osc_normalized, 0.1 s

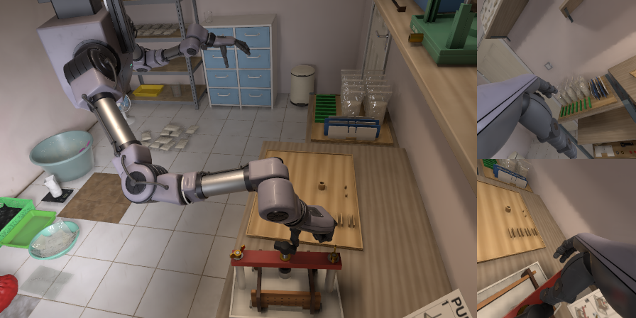R 543 -587 214, 0 0 -100, 96 28 0, 66, tips 18 7 125, 24 87 125, 5 87 125, -11 40 66, -27 38 60. L 500 381 348, 43 0 -90, -90 0 -43, 96, tips 15 12 123, 26 -105 124, 5 -106 125, -16 -106 122, -40 -102 103. Base. Camera 345 -1078 872, 6 79 -61, 99 -14 -8

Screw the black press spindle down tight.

[-0.064, -0.041, -0.003, 0.005, -0.002, 0.033, -0.34, 0.000, 0.000, 0.000, 0.000, 0.000, 0.000, 0.000, 0.000, 0.000, 0.000, 0.000, 0.000, 0.000, 0.000, 0.000, 0.000, 0.000, 0.000, 0.000, 0.000, 0.000, -1.00, 0.000, 0.000, 0.000, 0.000, 0.000, 0.000, 0.000, 0.000, 0.000, 0.000, 0.000, 0.000, 0.000, 0.000, 0.000, 0.000, 0.000, 0.000]
